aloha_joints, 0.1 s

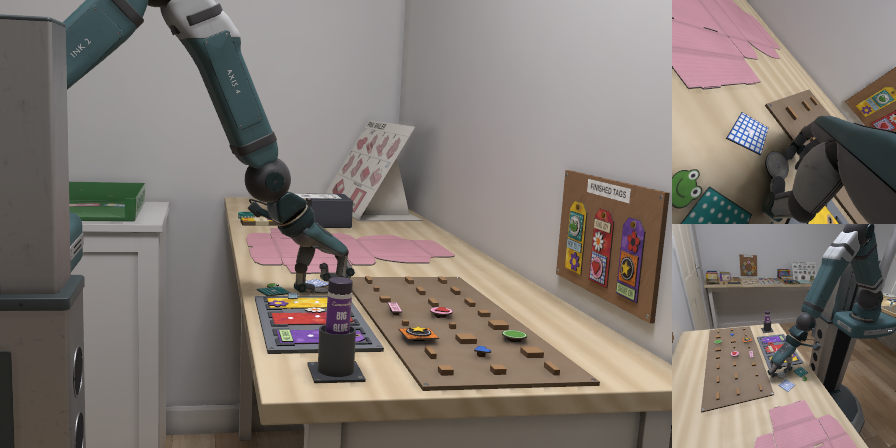R joints 76 35 121 -13 -1, 201 -499 -8, -1 0 -100, 26 -97 0, 17, tips 17 24 106, 17 68 108, 6 44 67. Torso joints 595. Base. Camera -1075 -300 343, 97 -17 -17, -16 -99 4
[1.323, 0.612, 2.106, -0.218, -0.016, 0.18, 0.017, 0.024, 0.106, 0.017, 0.068, 0.108, 0.006, 0.044, 0.067, 0.595, 0.000, 0.000, 0.000]

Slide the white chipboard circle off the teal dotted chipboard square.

[1.326, 0.619, 2.106, -0.228, -0.020, 0.15, 0.017, 0.025, 0.106, 0.017, 0.066, 0.106, 0.006, 0.044, 0.067, 0.595, 0.000, 0.000, 0.000]
